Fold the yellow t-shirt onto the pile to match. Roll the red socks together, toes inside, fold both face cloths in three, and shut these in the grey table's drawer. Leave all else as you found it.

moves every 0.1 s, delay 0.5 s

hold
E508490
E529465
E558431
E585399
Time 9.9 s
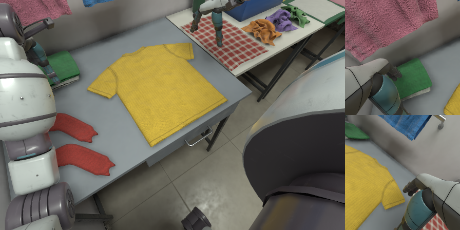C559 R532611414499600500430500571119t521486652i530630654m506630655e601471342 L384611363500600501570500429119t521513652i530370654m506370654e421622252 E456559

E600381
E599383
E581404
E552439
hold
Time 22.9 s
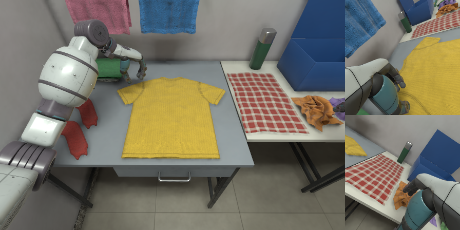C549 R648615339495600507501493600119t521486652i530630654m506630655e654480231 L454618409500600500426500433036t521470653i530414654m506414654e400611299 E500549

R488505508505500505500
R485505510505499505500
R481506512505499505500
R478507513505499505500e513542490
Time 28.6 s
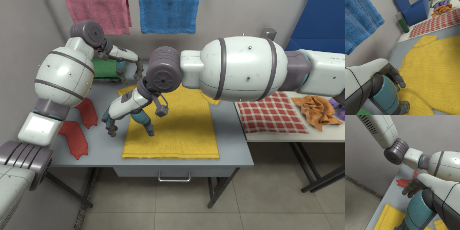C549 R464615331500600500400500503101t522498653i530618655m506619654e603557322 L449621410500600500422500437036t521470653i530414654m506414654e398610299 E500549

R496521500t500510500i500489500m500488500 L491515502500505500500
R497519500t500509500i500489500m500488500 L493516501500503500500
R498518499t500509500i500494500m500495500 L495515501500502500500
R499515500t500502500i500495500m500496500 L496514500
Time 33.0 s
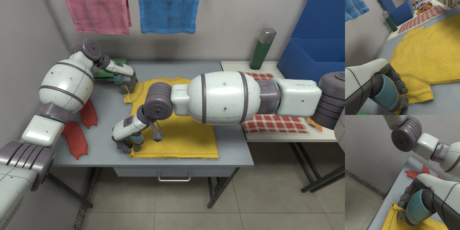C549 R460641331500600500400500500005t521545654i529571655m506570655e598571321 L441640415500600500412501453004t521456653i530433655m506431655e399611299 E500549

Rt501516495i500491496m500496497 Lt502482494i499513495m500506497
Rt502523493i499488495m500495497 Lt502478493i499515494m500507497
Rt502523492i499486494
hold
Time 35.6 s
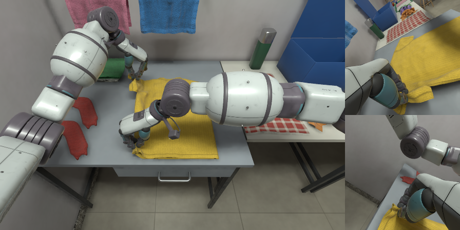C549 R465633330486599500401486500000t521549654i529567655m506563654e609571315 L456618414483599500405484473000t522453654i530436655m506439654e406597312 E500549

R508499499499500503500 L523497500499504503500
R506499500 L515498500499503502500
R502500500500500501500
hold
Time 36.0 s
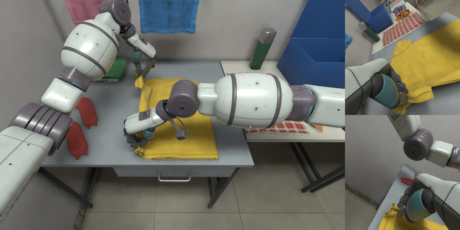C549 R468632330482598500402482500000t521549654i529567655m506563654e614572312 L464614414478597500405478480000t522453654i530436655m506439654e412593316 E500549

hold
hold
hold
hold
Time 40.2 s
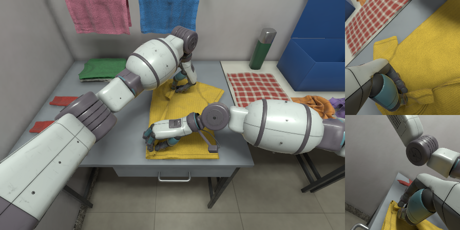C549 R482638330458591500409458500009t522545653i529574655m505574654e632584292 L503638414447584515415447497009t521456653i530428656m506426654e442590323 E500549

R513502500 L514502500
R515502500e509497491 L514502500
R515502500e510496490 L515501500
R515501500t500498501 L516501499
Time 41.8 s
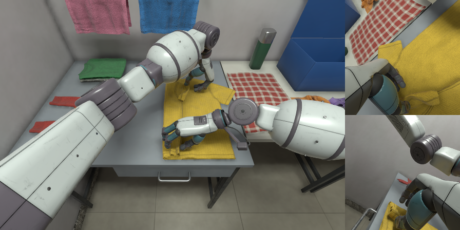C549 R501633330458591500409458500037t521529654i530586655m506587654e645579279 L523633414447583515416447497037t522471653i530413655m506414654e456580326 E500549

hold
R505499501 L498499498
R515498503499501499500 L496497494500499498500
R523496504499502498500e511489488 L493496491
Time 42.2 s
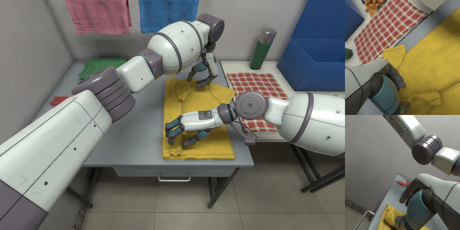C549 R504628330458591500409458500036t521530654i530586655m506587654e647576278 L525627414447583515415447497037t522471653i530414655m506414654e456574329 E500549

R526495504499502498500e512486487 L492496489499500497500
R527495505500502498500 L492495489499500497500
R528495506499503497500 L492495488499500497500
R530495507499503497500 L492495487499500497500
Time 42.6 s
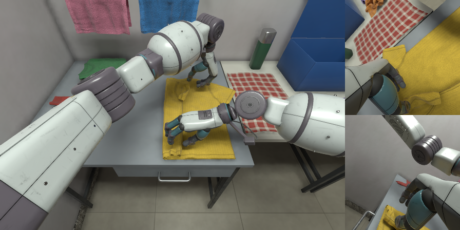C549 R504627330458591500409458500036t521530654i530586655m506587654e647576277 L525627414447584515415447497037t522471653i530414655m506414654e456575328 E500549

R531494507499502497500 L492496486498500496500
R533495508499502497500 L491495485498499496500
R535494509499503497500e511487484 L491494484498499496500
R537494510499504496500e511485484 L492494482499500496500
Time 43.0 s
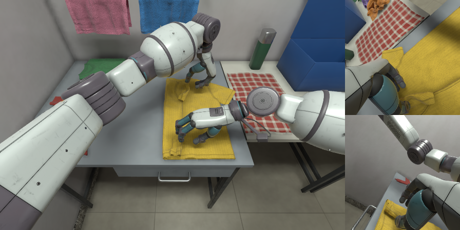C549 R514626332460592500408460503036t521530654i530586655m506587654e652572272 L522626410450586514413450496037t522471653i530414655m506414654e448578328 E500549

R538494510499504496500e510486484 L492495481499500495500
R538494512498504496500e509488485 L492494480498500495500
R538495512498504496500e507488488 L493495478498499494500
R539495514498504495500e506488490 L494496476498500494500
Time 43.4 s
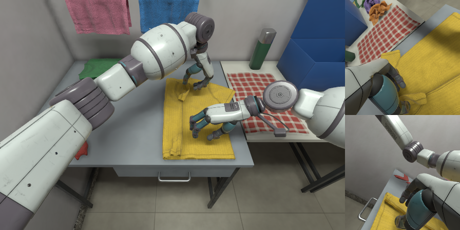C549 R526624335464593501407464507036t521530654i530586655m506587654e656568266 L519624404455588513411455497036t522471653i530414655m506414654e440582326 E500549

R538494515499504495500 L496496475498500494500
R536495515499505494500 L497496474498500494500
R532496515498505494500 L499497472497499493500
R528497517498505494500 L501499470497499493500
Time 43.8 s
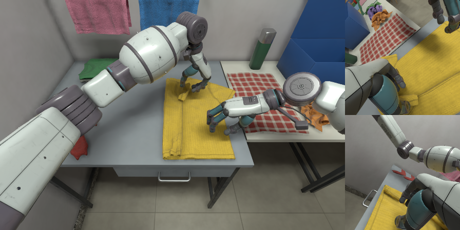C549 R542621339468595501406469512036t521530654i530586655m506587654e661563259 L516621396460591512408460497036t522471653i530414655m506414654e431586324 E500549

R522497517498505494500 L504500468497500494500e486514489
R517499519499505494500 L508501465498500495500e488514489
R512500524499505495500 L512501461498500495500e492515489
R508501532500505495500 L515502457497500495500
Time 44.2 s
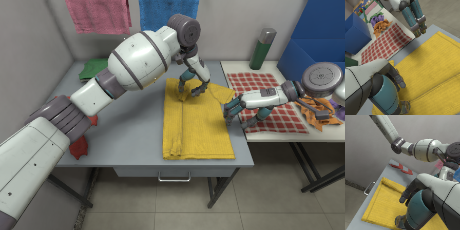C549 R557619345475597501405475518036t521530654i530586655m506587654e663558255 L514619386468594511405468498036t522471653i530414655m506414654e423592320 E500549

R505502541500505495500e488503528 L518503456497500495500
R503503548500505495500e483504536 L520504457497500495500
R501503554500505495500e479504541 L521505457497501495500
R500504556500505495500e476505542 L520504460497501495500
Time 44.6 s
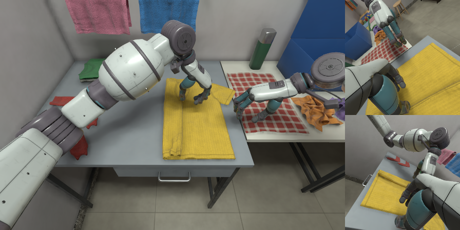C549 R567619352482598500405483526036t521530654i530586655m506587654e663557256 L516619373477597508403477498036t522471653i530414655m506414654e417598315 E500549

R499505555500504495500e474505542 L520505463497500495500
R497505552500504496500e474505538 L519505468498500495500
R496506547501505496500e475503535 L518506473498500495500
R496505541501505496500e477501530 L515505480498500496500
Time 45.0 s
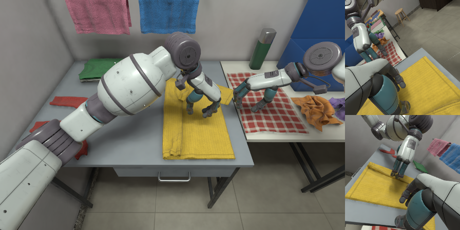C549 R570619368488599500406489532036t521530654i530586655m506587654e658558266 L523620356483598505401483499036t522471653i530414655m506414654e415605310 E500549

R497505533501504495500e480500525 L513506485498500496500
R497507525501503496500e484500519 L512507489
R497507518501503497500 L511508492499500498500
R496508514 L510508494500500498500
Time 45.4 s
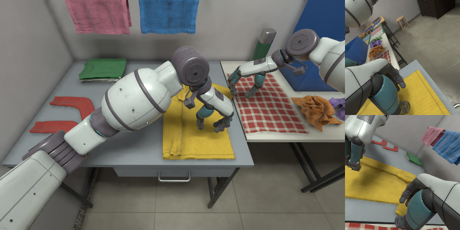C549 R570621389494600499408495538036t521530654i530586655m506587654e648561283 L532622340490599502401490500036t522471653i530414655m506414654e417612306 E500549

R497510511 L509510495
R496511510500501500500 L509511495500500498500
R496511508 L508511497
R496512507 L507511497
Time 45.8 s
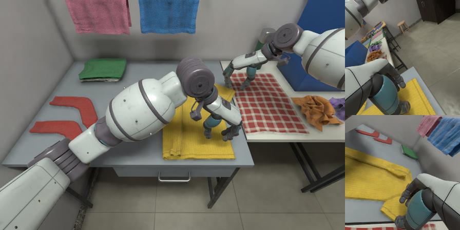C549 R569623403499600499410500543036t521530654i530586655m506587654e640561293 L537624334495600500400495500036t522471653i530414655m506414654e420617303 E500549

R495511506501501500500 L507510498500500499500
R496511505 L507510498
R497511503 L506510498
R496511502 L505509498500501499500
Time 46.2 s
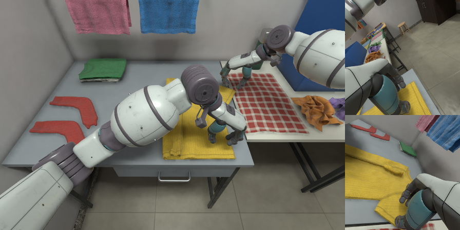C549 R567627408500600500411500545036t521530654i530586655m506587654e635562297 L541628332497600500400497500036t522471653i530414655m506414654e422619301 E500549

R496510502 L505509499
R496509501500501500500 L504508500500500499500
R496508501 L504508501
R497507500 L503506501
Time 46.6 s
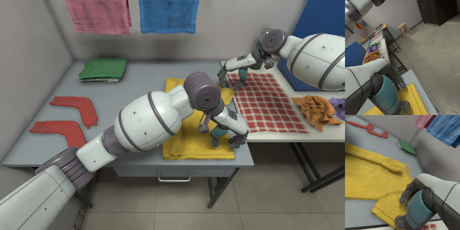C549 R565631411500600500411500546036t521530654i530586655m506587654e633565299 L544632331498600500400498500036t522471653i530414655m506414654e423622299 E500549

L502503500
hold
hold
hold
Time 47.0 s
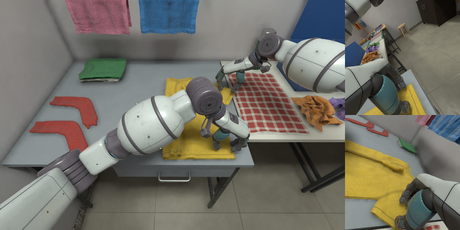C549 R564635412500600500411500547036t521530654i530586655m506587654e631567300 L546636330499600499400499501036t522471653i530414655m506414654e424623298 E500549

R500504500 L501504500
R499511501 L502511499
R498513501 L503513498
R499509501 L502509499
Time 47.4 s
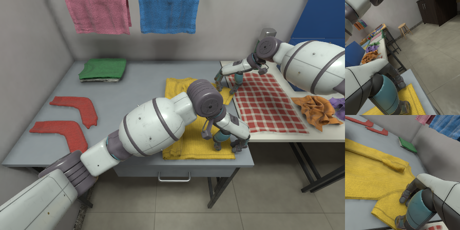C549 R563637412500600500412500547036t521530654i530586655m506587654e631568300 L547637330499600500400499500036t522471653i530414655m506414654e424624298 E500549

R499503500 L501504500
Li500499500
R500503500 L500503500500500500500
hold
Ri501501500
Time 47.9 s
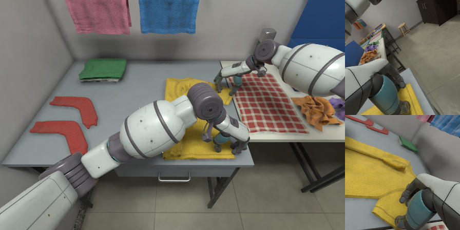C549 R563641412500600500412500547036t521530654i530586655m506586654e630569300 L548641330499600499400499500036t522471653i530414655m506414654e425625296 E500549

Lt500499500
Rt501499499m500500501 Li500498500
Lm500500501
hold
Rt500501500i500500501m500498500 Lt500498500i500501500m500501500
R499503501t500503500i500496500m500495500 L499503500t500495500i500504500m500504500
R498503502t500503501 L498503500m500505500
R497504502t500503501i500494500m500495500 L497502500i500504500m500505500
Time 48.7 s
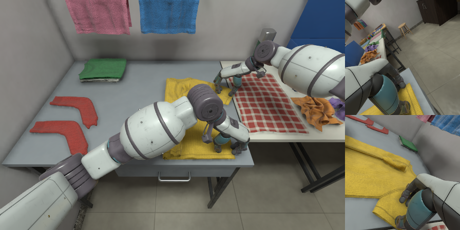C549 R563641412500600500412500547036t521530653i530586654m506586654e630570301 L548641330500600500400500500036t521471653i530414654m506414654e425625296 E500549

R497503502t500503500m500495500 L497503501t500496500i500504500m500505500
Rt500505500i500496500m500495500 L497503501i500504500m500505500
R498504502t500506500i500495500m500495500 L497502501t500497500i500504500m500505500
R498503502i500495500m500495500 L496503500t500497500i500504500m500505500
R497503502t500505500i500495500m500495500 L497503500t500497500i500504500m500505500
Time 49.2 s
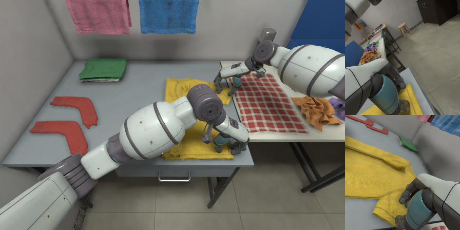C549 R562641412500600500412500547030t522531653i530583654m506581654e630570301 L548641330500600500400500500029t521467653i530417654m506418654e424625296 E500549

R497503502t500506500i500495500m500495500 L497502501t500497500i500504500m500505500
Rt500506500i500495500m500495500 L497502501t500497500i500504500m500505500
R499503501t500506500i500495500m500495500 Li500504500m500505500
Rt500506500i500495500m500495500 L499503501t500497500i500504500m500505500
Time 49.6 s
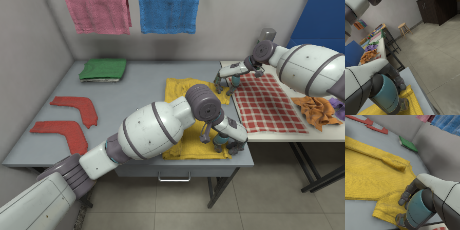C549 R561641413500600500412500547020t522536653i530577655m506576654e629570302 L547641330500600500400500500019t521463653i530421654m506424654e423625296 E500549

Rt500506500i500495500m500495500 Li500504500m500505500
Rt500506500i500495500m500495500 Lt500497500i500504500m500505500
R500504501t500507500i500494500m500495500 L500502501t500497500i500504500m500505500
Rt500504499m500498500 Lt500496500i500504500m500505500
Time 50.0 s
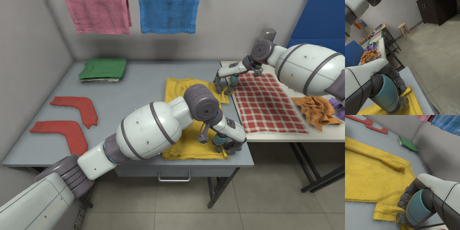C549 R560641413500600500412500547008t521541654i530571655m506570655e628570302 L545641330500600500400500500009t521458653i529427654m506430654e422625296 E500549

Rt501511497i499493498m500496499 Lt500496500i500505500
Rt501519494i499488496m500494497 Lt500495500i500505500
Rt502524492i499485494m501492496 Lt500499500i500506500
L500503501t501494499i500504499m500503499
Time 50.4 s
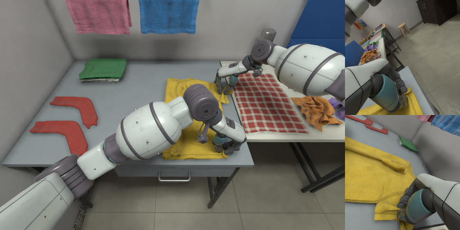C549 R560641413500600500412500547000t521546654i530566655m506564655e628570303 L545641330500600500400500500002t521456653i529431654m506436654e422625296 E500549

Lt501486496i500508497m501505498
Lt502479493i500511495m501507496
Lt502477492i500511495
hold
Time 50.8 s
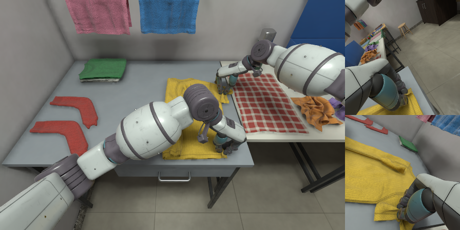C549 R560641414500600500412500547000t521547654i530565656m505562655e628570303 L545641330500600500400500500000t521456654i529435655m506438655e422625296 E500549

hold
hold
hold
hold
hold
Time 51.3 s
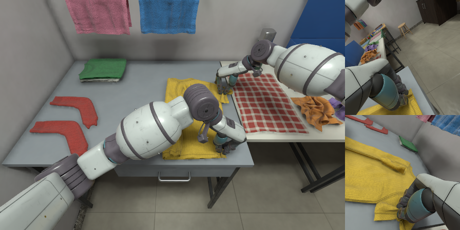C549 R560641414500600500412500547000t521547654i531564655m506561654e628570303 L545641330499600500400499500000t521456654i531439654m506440654e422625296 E500549

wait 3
R499498500501498498500 L499500501500500498500
R498493500501496496500 L499497501500500496500
R495486500501495495500 L498495501500500495500
R492482500501495495500 L497493500500500496500
R490481500502495495500 L496493499500500496500
R489481500501496495500 L496493499500500496500
R486482500501496495500 L495494500500500496500
R483481500501495495500e492485510 L495493500500500496500
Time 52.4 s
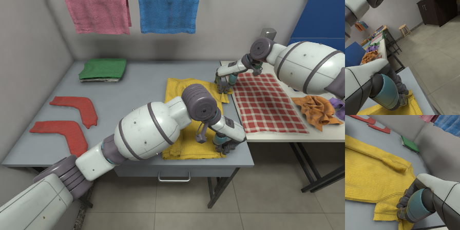C549 R559639413504600501410503544000t521548654i531565655m506561654e628569303 L545640330503600500400503500000t521456654i531439654m506440654e421626295 E500549

R482482500501495495500 L494494500500500496500
R481483500500496495500 L494494500500499496500
R479486500500496495500 L493496500499500496500
R478487500500495495500 L493496500499500496500
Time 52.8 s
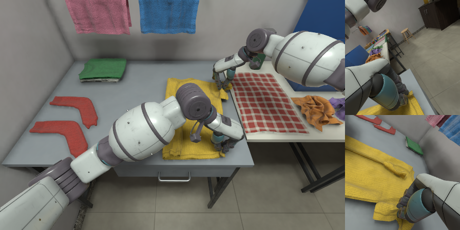C549 R556632413510599503408508539000t521548654i531565655m506561654e626565305 L544637330508600500400508500000t521456654i531439654m506440654e418627293 E500549

R477488500501495494500 L493497500500500496500
R476491500500496494500 L493497500500500496500
R475492500500496495500e483489513 L492497500500500496500
R476494500500496495500 L492498500500500496500
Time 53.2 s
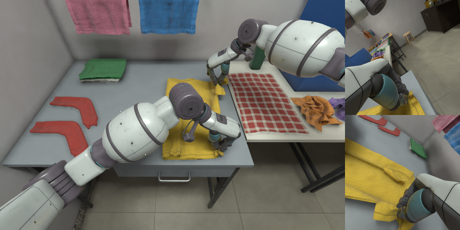C549 R549625413517598505407515533000t521548654i531565655m506561654e623560309 L542635330513599500401513500000t521456654i531439654m506440654e415627291 E500549

R475497500501496495500 L492499500500500496500
R475499500500496494500 L492500500500500496500
R475502500500496494500 L492500501500500496500
R475503501500496495500 L492501500500500496500
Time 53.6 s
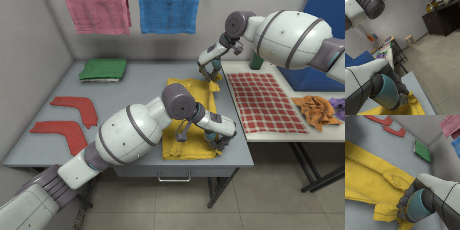C549 R540620413524597507406522527000t521548654i531565656m506561654e617557314 L539633330519598500402519500000t521456654i531439654m506440654e411628288 E500549

R476506500500496495500 L492502500499500496500
R478508500500496494500e478497511 L493503500500500496500
R479510499500496494500e478497511 L494503500500500496500
R480511500500496495500e478499510 L494505499500500496500
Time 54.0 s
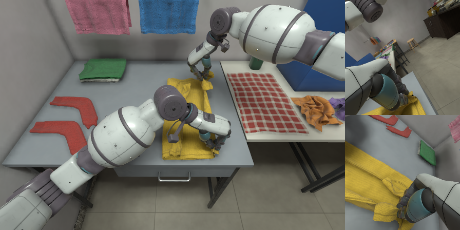C549 R530619413531595509407529522000t521548654i531565656m506561654e610554318 L536633330524597500403524500000t521456654i531439654m506440654e407629285 E500549

R482513500499496495500 L494505500500500496500
R483514500500496495500 L494505500500500496500
R486516500500496494500 L495506500500500496500
R487517499500496494500 L496506500500500496500
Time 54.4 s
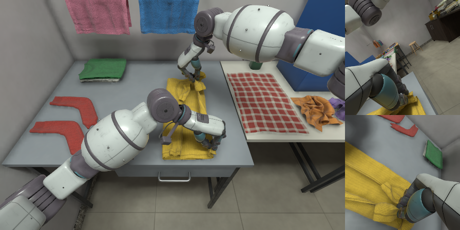C549 R521622413538592511408536516000t521548654i531565656m506561654e601553323 L533633330530595500405530500000t521456654i531439654m506440654e404631281 E500549

R489516500499497494500 L497507500500500496500
R491517500499497495500 L497508500500500496500
R493516500499496495500 L498508499499500496500
R497514500499497495500 L498507500500499497500
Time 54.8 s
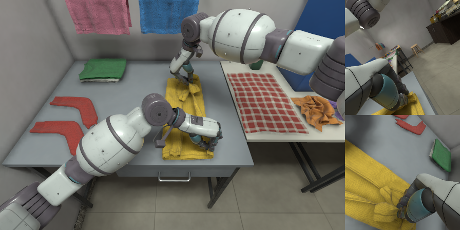C549 R514627413543589513410542511000t521548654i531565656m506561654e592554326 L531635330535594500406535500000t521456654i531439654m506440654e401632277 E500549

R498508500500498496500 L499505500500500498500
L499502500500500499500
hold
hold
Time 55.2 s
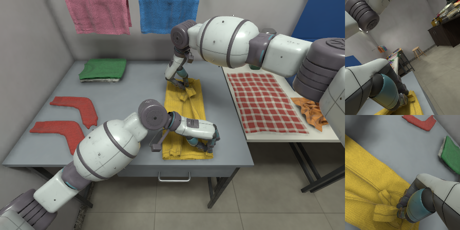C549 R510633413550586514413549507000t521548654i531565656m506561654e584556329 L530638330540592500408540500000t521456654i531439654m506440654e399634272 E500549

hold
hold
R499501500
hold
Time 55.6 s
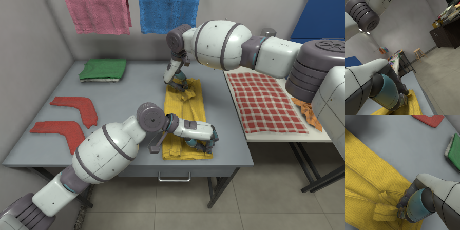C549 R510636413553583515415553504000t521548654i531565656m506561654e581557330 L530639330543590500410543500000t521456654i531439654m506440654e398636270 E500549

hold
hold
hold
hold
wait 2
